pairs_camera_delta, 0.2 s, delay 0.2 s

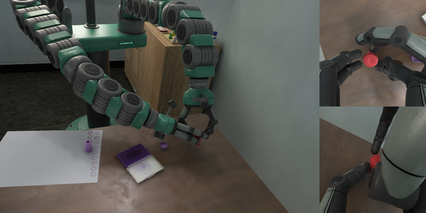R 117 103 711, 90 39 21, 25 -4 -97, 26, tips 0 -10 146, 12 51 147, -12 14 142. L 120 83 701, 1 96 26, -100 1 -1, 38, tips 0 28 145, 12 -27 147, -12 -27 146. Camera 519, 12 -81 -57

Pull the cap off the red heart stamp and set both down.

R: position x=+1 y=+0 z=+1 grip=-15 thumb thumb_x=+0 thumb_y=+17 thumb_z=-7 index index_x=+0 index_y=+1 index_z=+0 middle middle_x=+0 middle_y=-24 middle_z=-14 | L: position x=+2 y=+1 z=+1 rotation rx=-1.2 ry=-0.3 rz=+1.6 grip=-9 thumb thumb_x=+0 thumb_y=-5 thumb_z=+0 index index_x=+0 index_y=+5 index_z=+0 middle middle_x=+0 middle_y=+5 middle_z=+0
